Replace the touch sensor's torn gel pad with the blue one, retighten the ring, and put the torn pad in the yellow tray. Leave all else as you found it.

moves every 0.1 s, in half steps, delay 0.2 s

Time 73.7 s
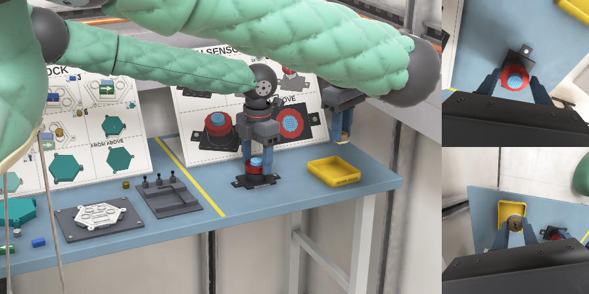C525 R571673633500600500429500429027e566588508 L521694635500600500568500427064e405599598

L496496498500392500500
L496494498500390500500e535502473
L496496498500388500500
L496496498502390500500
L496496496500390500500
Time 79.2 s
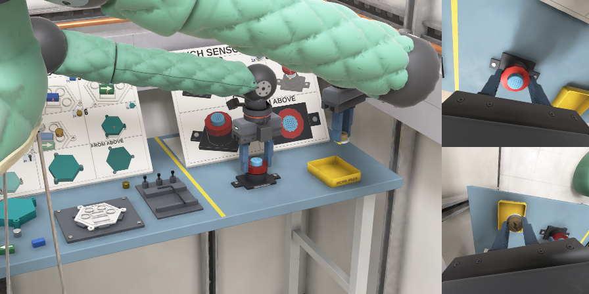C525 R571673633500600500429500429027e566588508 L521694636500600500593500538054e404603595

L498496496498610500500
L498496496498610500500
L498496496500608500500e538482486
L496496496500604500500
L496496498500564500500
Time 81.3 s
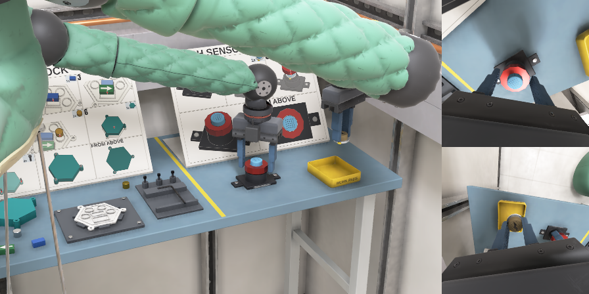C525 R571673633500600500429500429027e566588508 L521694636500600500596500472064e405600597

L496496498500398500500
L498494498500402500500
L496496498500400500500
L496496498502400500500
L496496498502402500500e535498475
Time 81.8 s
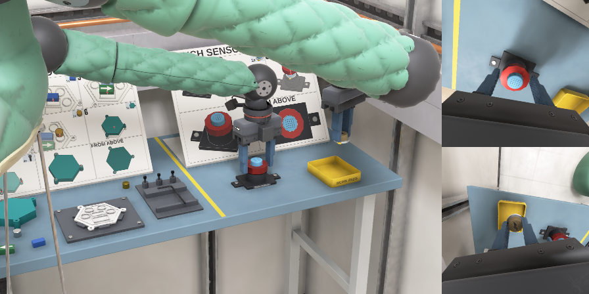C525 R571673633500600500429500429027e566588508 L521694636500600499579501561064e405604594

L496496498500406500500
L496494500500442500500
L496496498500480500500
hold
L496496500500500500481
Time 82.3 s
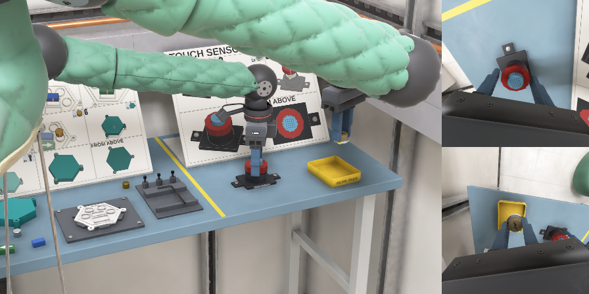C525 R571673633500600500429500429027e566588508 L521694635500600500511501599064e405607592

hold
hold
hold
L498494498502506498500
L498494498500540498500
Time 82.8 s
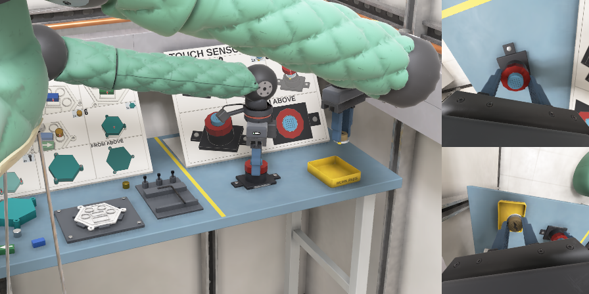C525 R571673633500600500429500429027e566588508 L521694636499600499509501600054e405607592

L496494498500576500500
L496494498500592500500
L498494498500594500500e535472491
L498494498500594500500
L498494498500596500500
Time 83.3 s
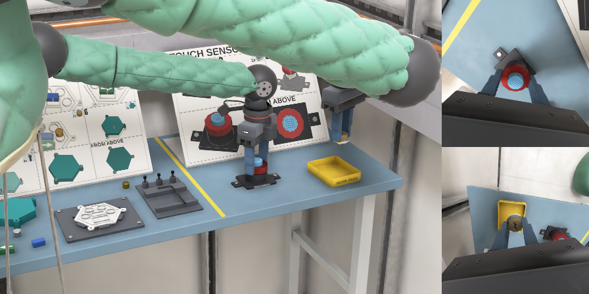C525 R571673633500600500429500429027e566588508 L521694636500600500560500580054e405605593

L498494498500594500500
L498496498500594500500
L498494498500588500500
L498494498500576500500e535480487
L498494498500564500500
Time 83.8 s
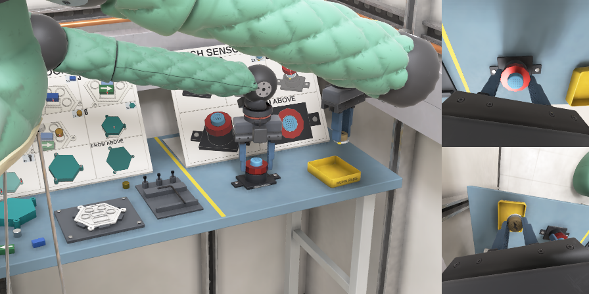C525 R571673633500600500429500429027e566588508 L521694636500600500600500505054e405602595

L498494498500552500500
L498494498500540500500
L498494498500532500500
L498494498500520500500
hold
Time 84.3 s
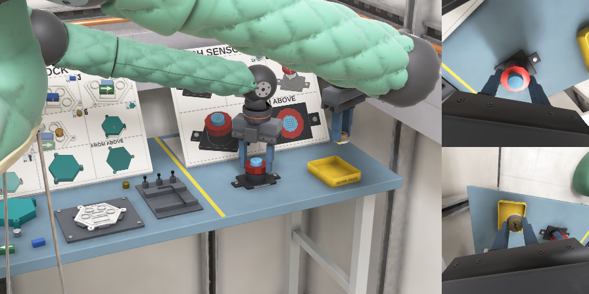C525 R571673633500600500429500429027e566588508 L521694636500600500591500458055e405600597

hold
L498494498500506500525
hold
hold
L496496496
R496498500 L496492496
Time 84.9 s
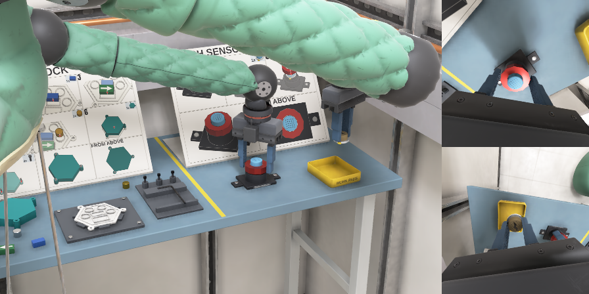C525 R571673633500600500429500429027e566588508 L521694636500600500588501453071e405600597

R495512508 L496466498
R494530520 L492436497
R491546531 L475416492
R490554537 L453412483e450478543
R491550531 L428424475e427486547
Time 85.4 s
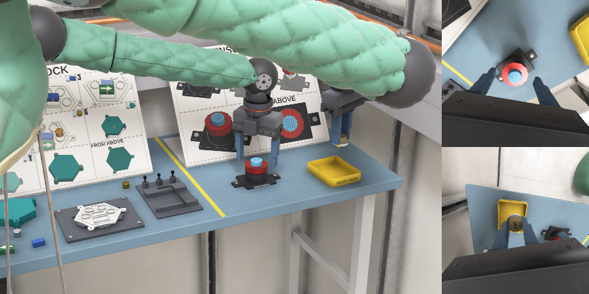C525 R571676635500600500429500429027e564590511 L521687635500600501588501452079e402598600

R494538524 L411440465498500500500e413496544
R497518510 L403450461
L403450459
L415456464
L436466472
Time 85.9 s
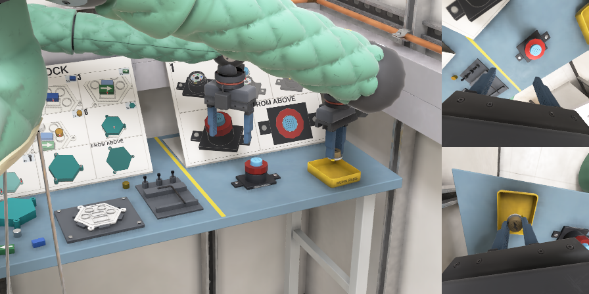C525 R569688643500600500430500429027e557595520 L502670629500600501588500452079e377595615

L463482484
hold
L498498500
R498496500
L496496498
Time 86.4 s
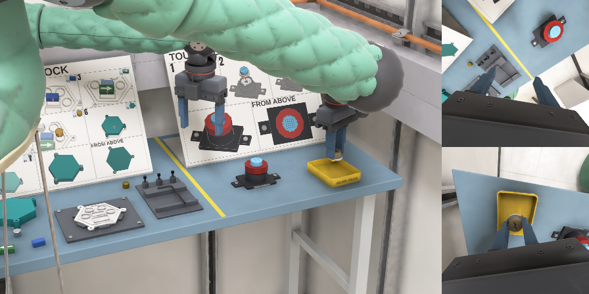C525 R569688642500600500429500429027e557595520 L489663623500600500588500452079e362595619

hold
R496492496
L494496497
R498494498 L496496498
hold
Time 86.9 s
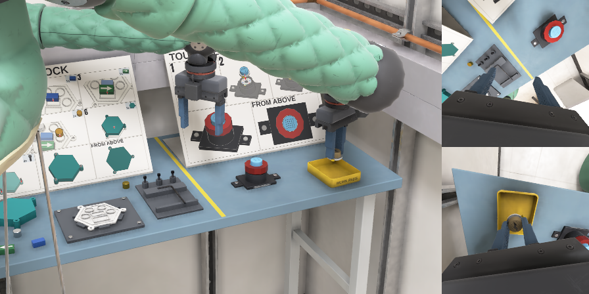C525 R569688643500600500430500429027e557595520 L488663623500600500588500452079e362595619

hold
hold
R498516498
R498536498
R496544498
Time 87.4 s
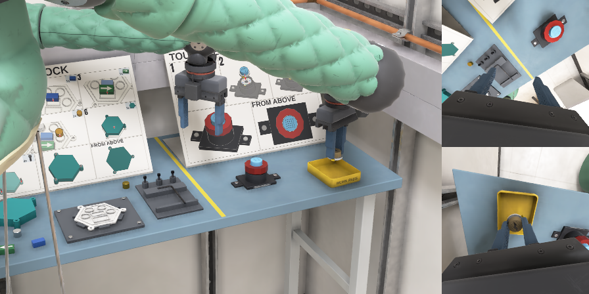C525 R569688643500600500429500429027e557595520 L488663623500600500588500452079e362595619

R496536500
R496526498
R498516498500500500513
R498506498
hold
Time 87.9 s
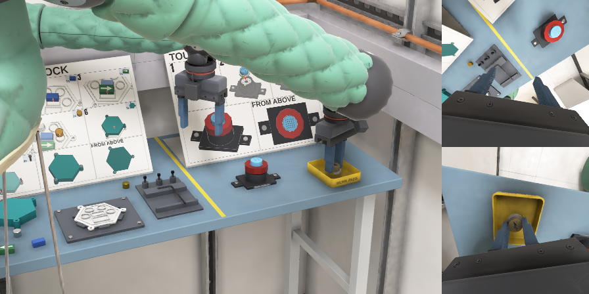C525 R570698643500600500429500429027e553599523 L488663623500600500588500452079e362595619

hold
hold
hold
R498474500
R496448500e500482516
R496424498e511472509
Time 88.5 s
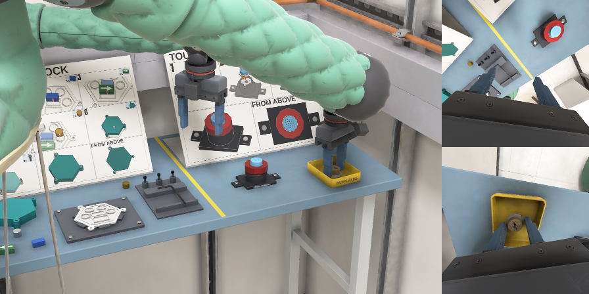C525 R570700642500600500430500429040e552600523 L488663623500600500588500452079e362595619

R495414491e516472502
R480412482e519476490
R463422468e520482480
R450434459e521486474
R444444454
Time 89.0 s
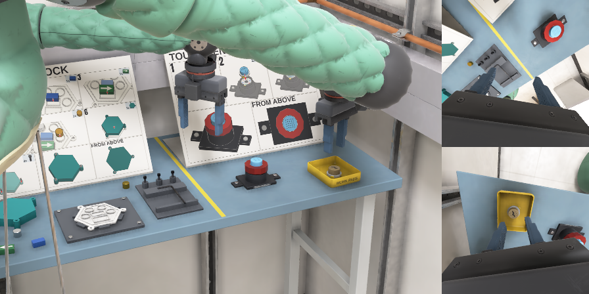C525 R568681641500600500430500429040e560592517 L488663623500600500588500452079e362595619

R450456459
R461464468
R480480482
R491492493
hold
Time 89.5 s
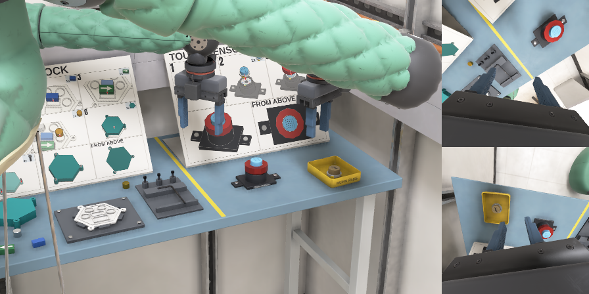C525 R556668631500600500430501429040e567588506 L488662623500600500588500452079e362595619

hold
hold
hold
hold
R498496500
R498498500
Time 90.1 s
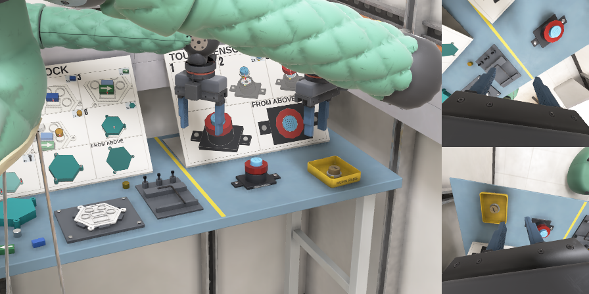C525 R555667630500600500430500429040e568588505 L488663623500600500588500452079e362595619

hold
hold
hold
hold
hold
hold
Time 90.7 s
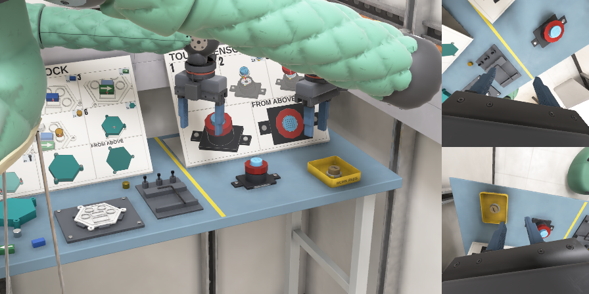C525 R555668630500600500430500429040e567588505 L488663623500600500588500452079e362595619

hold
hold
hold
hold
hold
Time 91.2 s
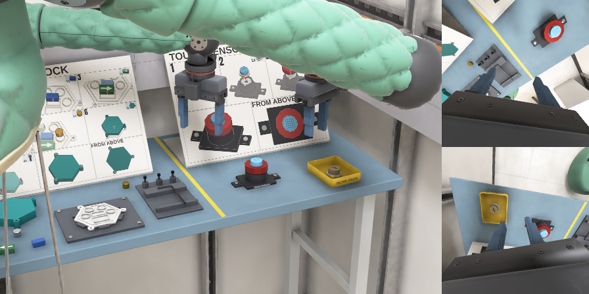C525 R555668630500600500430500429040e567588505 L488663623500600500588500452079e362595619

done
